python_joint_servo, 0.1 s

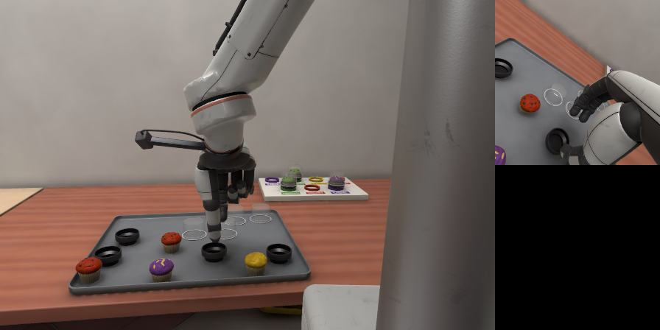R joints -57 6 137 -89 40 110, 417 327 882, 12 0 -99, 99 6 12, 54, tips 21 29 176, 34 104 178, 9 104 178, -14 57 94, -30 56 85. Torso joints 491. Base. Camera -215 249 1143, 97 2 -22, 3 -100 0
arm.servo_j([-0.986, 0.105, 2.386, -1.554, 0.700, 1.914])
arm.gripper.move(0.054)
arm.move_thumb(0.021, 0.029, 0.176)
arm.move_index(0.034, 0.104, 0.178)
arm.move_middle(0.009, 0.104, 0.178)
arm.move_ring(-0.014, 0.057, 0.094)
arm.move_little(-0.030, 0.056, 0.085)
torso.move(0.491)
base.move(0.000, 0.000, 0.000)

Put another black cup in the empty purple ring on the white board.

arm.servo_j([-0.992, 0.119, 2.389, -1.560, 0.685, 1.936])
arm.move_little(-0.029, 0.056, 0.085)
